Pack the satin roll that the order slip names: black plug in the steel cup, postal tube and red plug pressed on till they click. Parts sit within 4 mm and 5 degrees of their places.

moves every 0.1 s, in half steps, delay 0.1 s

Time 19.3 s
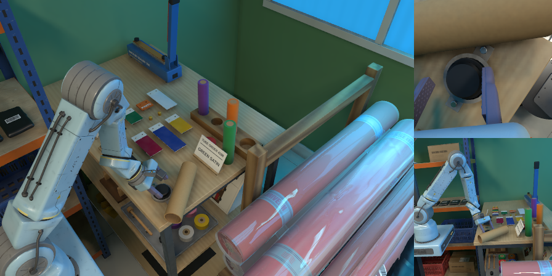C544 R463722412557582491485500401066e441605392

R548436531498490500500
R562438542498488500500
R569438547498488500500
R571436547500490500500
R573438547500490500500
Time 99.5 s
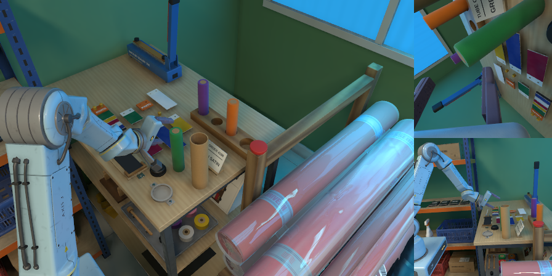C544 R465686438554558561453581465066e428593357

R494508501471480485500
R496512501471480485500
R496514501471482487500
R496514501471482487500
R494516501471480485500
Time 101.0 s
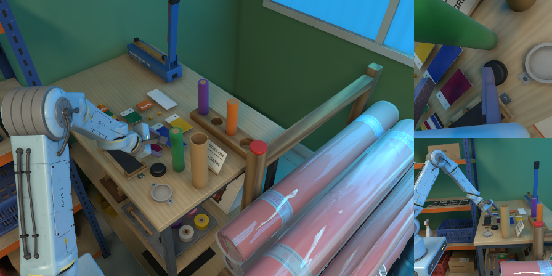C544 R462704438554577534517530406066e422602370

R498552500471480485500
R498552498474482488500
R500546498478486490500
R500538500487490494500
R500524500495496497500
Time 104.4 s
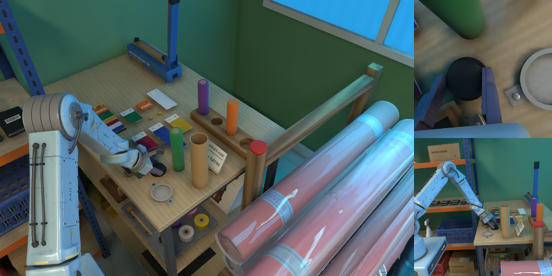C544 R461726439559578523536500407047e419618386

hold
R500488498
R501476494500498500500
R506464475500494500500
R513460455500488500500
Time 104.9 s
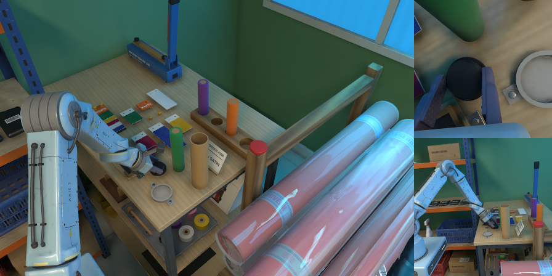C544 R461723437559578523537500407047e419616384

R518466440500484500500e492454455
R521474434500482500500e487460458
R519490432500484500500
R519506432500490500500
R517518444500494500500
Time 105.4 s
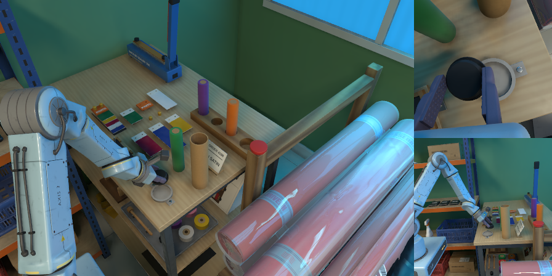C544 R466717420555578532550500413047e418605373

R509522470
R502520489
hold
hold
hold
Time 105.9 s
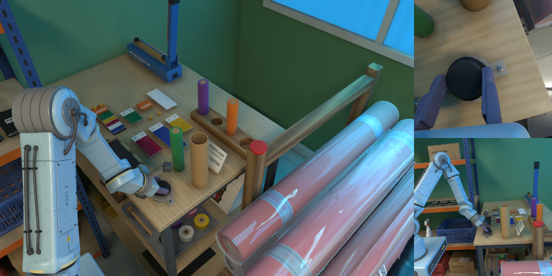C544 R467721414554578532551500414047e424605374

R498508500
R496516499
R498518498
R500518500
R500518500
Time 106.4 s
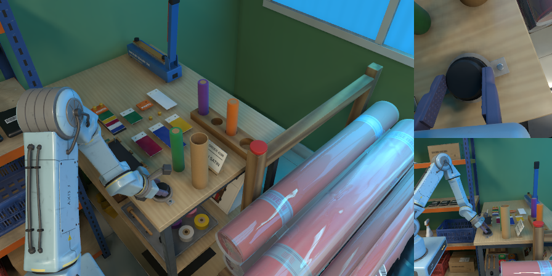C544 R467724414554577532551500414047e424607376

R500514502
R500508500
hold
hold
R500500500
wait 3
R500500500500500500520
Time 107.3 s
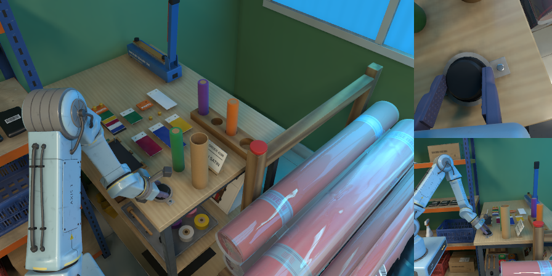C544 R467726414554577532551500414047e425608378

hold
hold
hold
R502498498
R503488493
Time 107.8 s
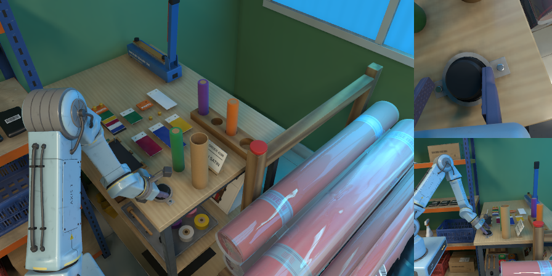C544 R467726414554577532551500414067e425608378

R505472493
R508446497
R511420502501500496492
R515402508501500492500
R518394513501502492500
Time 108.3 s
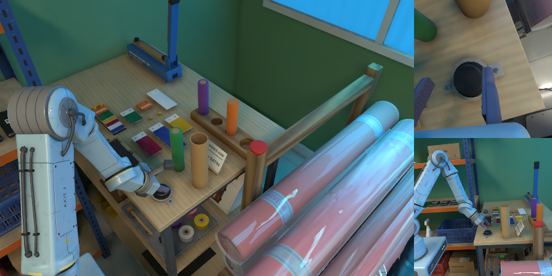C544 R469715413555577533551500414066e423601369

R519396519503502493500
R518400523503504493500
R518408535501506496500
R518420548500510500500
R517444568499514508500
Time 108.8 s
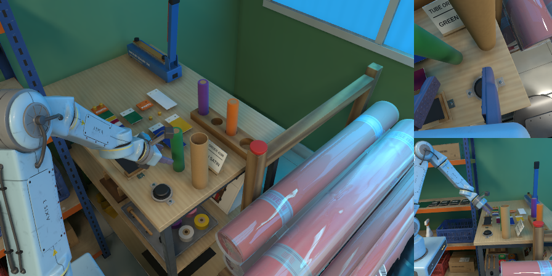C544 R474687420560573533549499413059e421591352

R516468584498516514500
R519488586495514517500
R520498572492512515500
R515508542494508511500
R509516519495502507500
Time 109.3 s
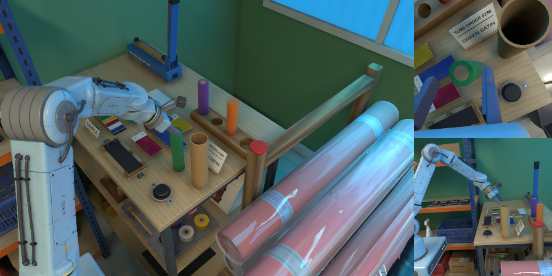C544 R479679440556580523537501407059e430596361

R505512503
hold
hold
hold
R498514500
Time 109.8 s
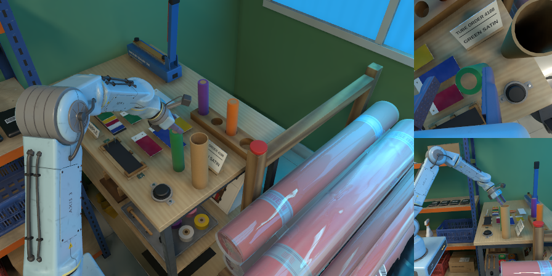C544 R480681442553582521536500407059e432598365

R496528501
R496546501
R498554500
R499546504
R499530506
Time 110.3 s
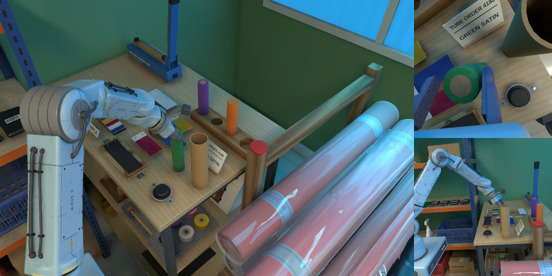C544 R480691442553582521536500407059e431601369

R498514502
hold
hold
R500500500500500500460
R500500500500500500460
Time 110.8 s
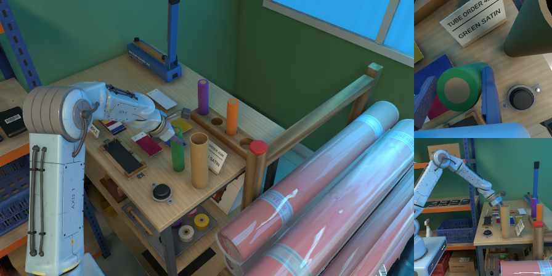C544 R479694443553582521536500407059e431603371

R500500500500500500460
R500500500500500500460
R500500500500500500490
R500500500500500500490
R500500500500500500490
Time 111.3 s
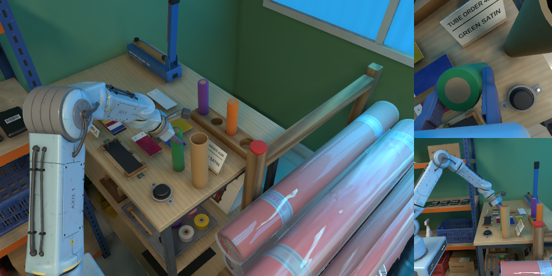C544 R479694443553582521536500407041e431603371

hold
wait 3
R500486498
R499472492
R488458467502494498500
R478454443502488498500
